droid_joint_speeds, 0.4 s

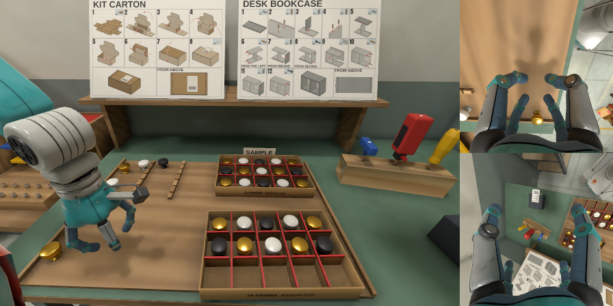R joints 128 21 -92 57 -71 105 147, 496 -43 569, 24 -34 -91, 4 94 -34, 126, tips 0 -73 123, 72 0 123, 0 72 123, -72 0 123. L joints 31 85 -88 134 -140 53 -24, 190 376 74, 1 -1 -100, -13 -99 1, 40, tips 0 27 123, 27 0 123, 0 -26 124, -27 0 123. Torso joints 591. Base. Head 37 32. Camera 147 54 406, 68 51 -53, 60 -80 0

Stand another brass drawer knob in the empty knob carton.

[0.00, 0.00, 0.00, 0.00, 0.00, 0.00, 0.00, 0.00, 0.000, 0.000, 0.000, 0.000, 0.000, 0.000, 0.000, 0.000, 0.000, 0.000, 0.000, 0.000, -0.37, 0.52, -0.13, -0.09, -0.27, -0.65, -0.20, 0.66, 0.000, 0.003, 0.000, 0.003, 0.000, 0.000, 0.000, 0.000, 0.000, -0.004, 0.000, 0.000, 0.000, 0.000, 0.000, 0.000, 0.00, 0.00]
